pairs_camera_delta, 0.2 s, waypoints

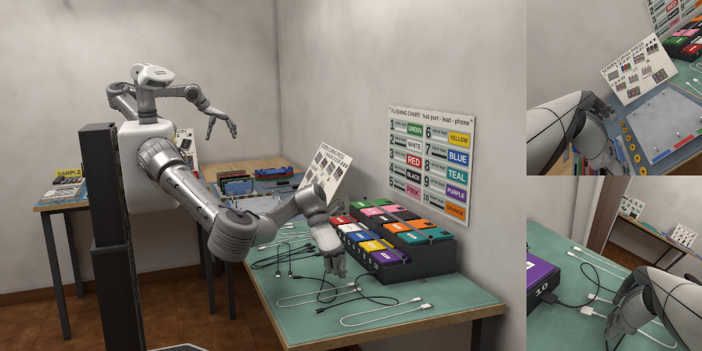R 216 282 1250, 19 94 29, 17 26 -95, 7, tips 17 34 122, 18 67 124, 7 47 81, -11 43 71. L -195 -178 2007, 5 97 24, -97 11 -22, 104, tips 9 10 133, 25 -112 135, 6 -113 135, -11 -113 131. Base. Camera 633, -5 -97 -24

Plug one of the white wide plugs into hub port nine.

R: position x=+8 y=+8 z=+3 rotation rx=-0.6 ry=-2.4 rz=-0.4 grip=+1 thumb thumb_x=+0 thumb_y=+0 thumb_z=+0 index index_x=+0 index_y=+0 index_z=+0 middle middle_x=+0 middle_y=+0 middle_z=+0 ring ring_x=+0 ring_y=+1 ring_z=-1 | L: position x=+0 y=+0 z=+0 rotation rx=+0.0 ry=+0.0 rz=-0.1
